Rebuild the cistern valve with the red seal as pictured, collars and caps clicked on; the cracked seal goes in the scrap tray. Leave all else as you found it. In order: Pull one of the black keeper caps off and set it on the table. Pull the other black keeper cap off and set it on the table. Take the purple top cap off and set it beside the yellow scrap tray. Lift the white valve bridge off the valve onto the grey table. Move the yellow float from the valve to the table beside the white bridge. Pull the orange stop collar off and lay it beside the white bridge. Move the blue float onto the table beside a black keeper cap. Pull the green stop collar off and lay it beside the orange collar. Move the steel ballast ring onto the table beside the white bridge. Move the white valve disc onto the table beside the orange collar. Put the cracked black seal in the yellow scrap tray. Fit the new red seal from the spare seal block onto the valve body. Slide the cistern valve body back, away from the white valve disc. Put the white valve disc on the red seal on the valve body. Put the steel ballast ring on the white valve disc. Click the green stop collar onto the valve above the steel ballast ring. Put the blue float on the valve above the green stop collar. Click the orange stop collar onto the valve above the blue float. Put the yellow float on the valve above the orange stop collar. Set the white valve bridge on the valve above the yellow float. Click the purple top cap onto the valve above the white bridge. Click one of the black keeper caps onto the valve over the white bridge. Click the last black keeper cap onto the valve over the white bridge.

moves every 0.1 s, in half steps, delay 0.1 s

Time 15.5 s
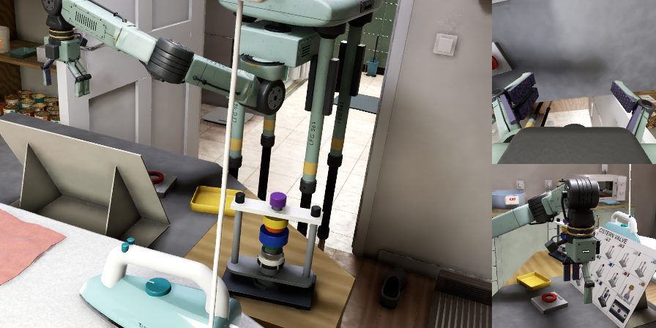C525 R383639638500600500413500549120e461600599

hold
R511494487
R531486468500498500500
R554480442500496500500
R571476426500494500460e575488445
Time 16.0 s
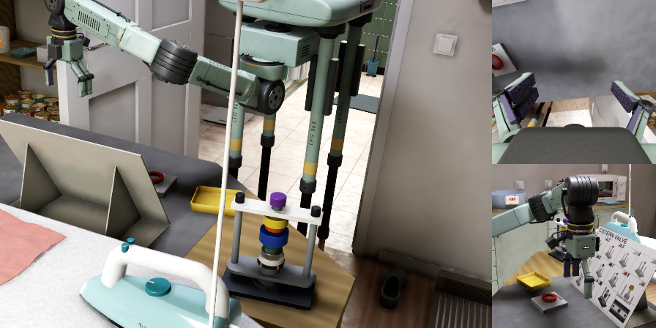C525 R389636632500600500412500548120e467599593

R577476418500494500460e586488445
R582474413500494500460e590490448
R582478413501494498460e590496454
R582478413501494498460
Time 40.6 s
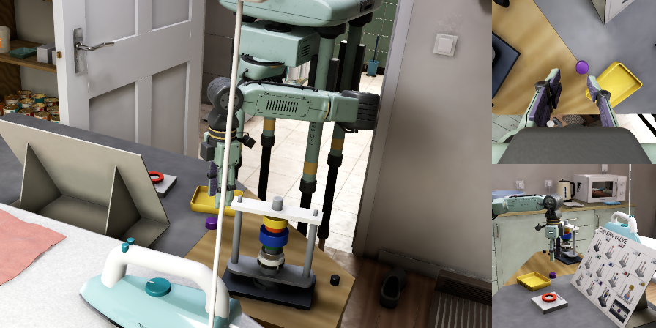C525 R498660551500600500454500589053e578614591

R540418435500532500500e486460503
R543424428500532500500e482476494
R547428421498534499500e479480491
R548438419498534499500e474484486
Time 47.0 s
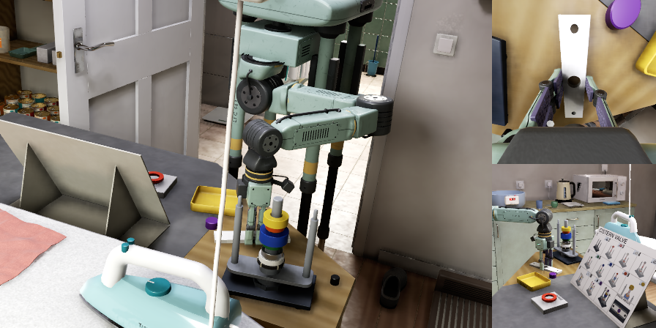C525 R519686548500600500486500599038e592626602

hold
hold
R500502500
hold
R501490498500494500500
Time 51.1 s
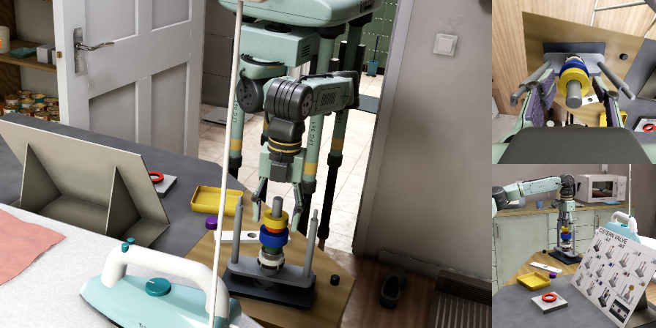C525 R527648502500600500402500520065e564605583

hold
hold
hold
hold
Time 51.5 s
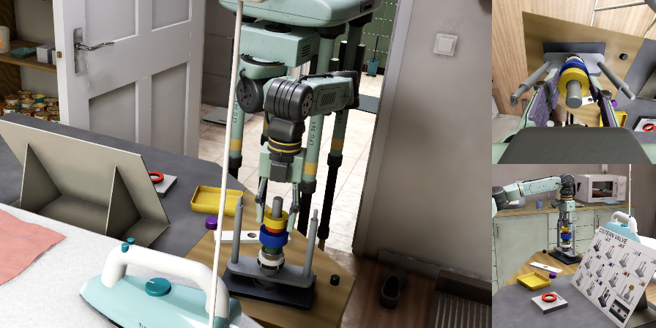C525 R527648502500600500402500520049e564605583

hold
R500500500500500500492
hold
R500500500500500500504
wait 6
R500472500
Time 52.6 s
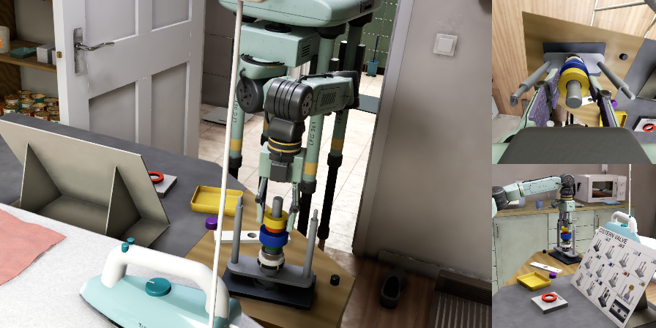C525 R527648502500600500402500520048e564605583

R500444500
R500416502e472460503
R501410504e466456502
R499422513
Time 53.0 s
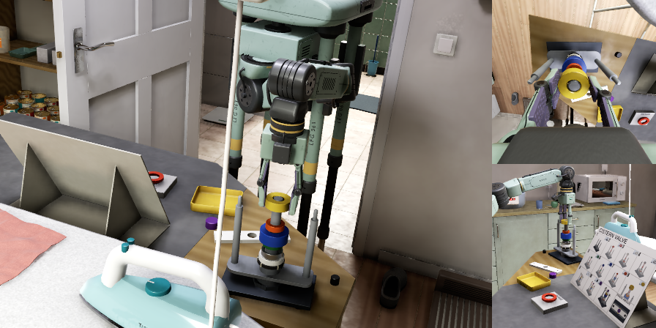C525 R527633503500600500402500520048e558599583

R500450525
R501492547
R502524569
R502552586e587508555
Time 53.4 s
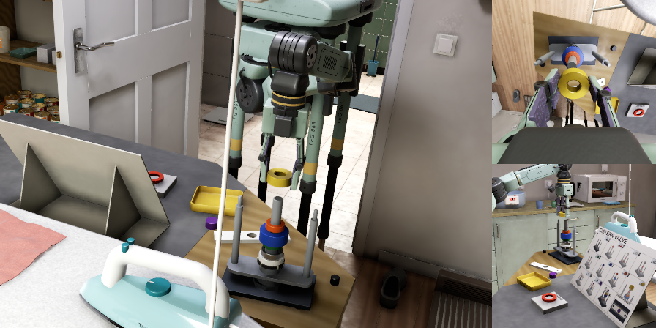C525 R527629512501600499402501520048e566596589

R500564588e581512557
R500574588e577518556
R500574586e567524550
R500578584e559526548
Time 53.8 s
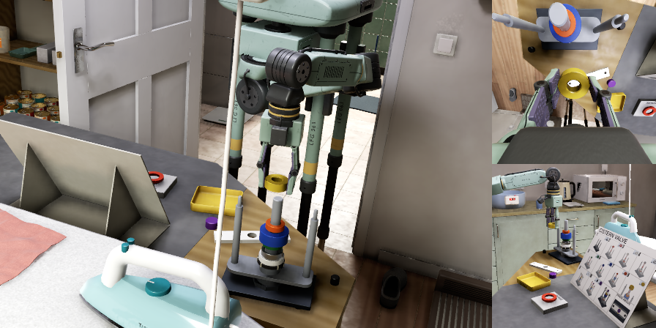C525 R528643529501600499402501520048e581599601

R500580584e554530547
R501580582e550530546
R501584582e546532545
R500584576e538532540
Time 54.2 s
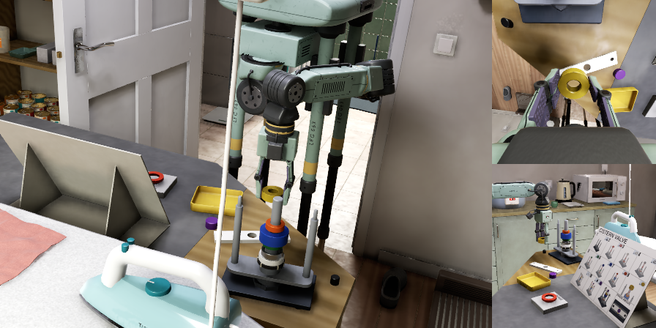C525 R528659546500600499402501520048e592605610

R500586576e536532541
R501586574e534534537
R500586570e528534532
R499576556e522532524
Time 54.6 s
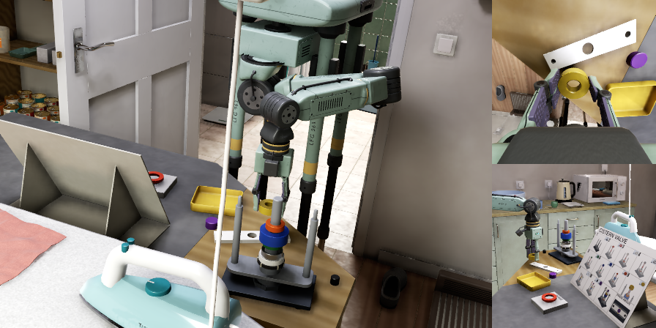C525 R528677561500600499402500520048e599612618

R499566539e513528513
R501544520e508518506
R502524508
R500508500
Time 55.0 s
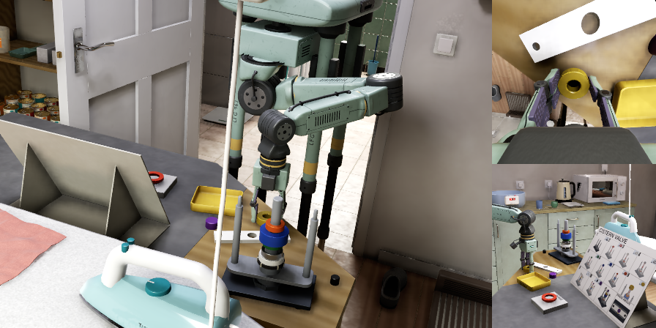C525 R528686567500600499402500520048e601616620

hold
hold
R500506500
R500504500500500500513
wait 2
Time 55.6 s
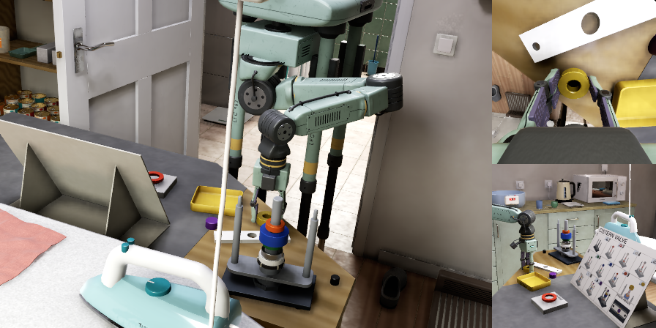C525 R528686567500600500402500520051e601616620

hold
R500498500
R501476496
R502452489
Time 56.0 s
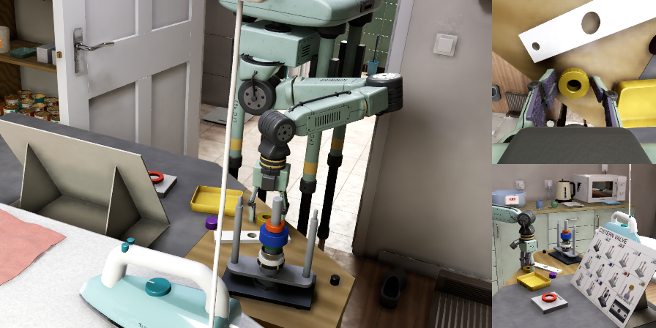C525 R528686567500600500402500520062e601615620

R503430470
R503420454e482464484
R505420435e473462472
R505426425500500500491
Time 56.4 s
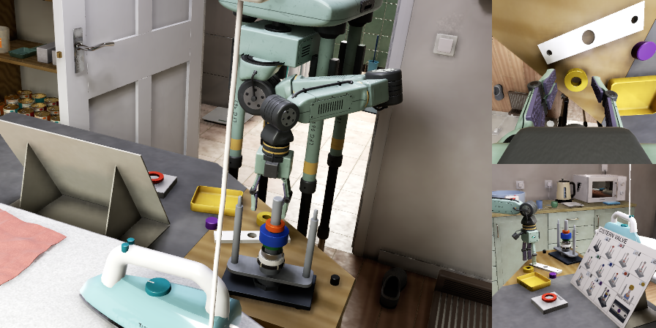C525 R528672560500600500402500520062e597609617

R505436417
R505440410
R507448410e459480450
R507450408e455480449
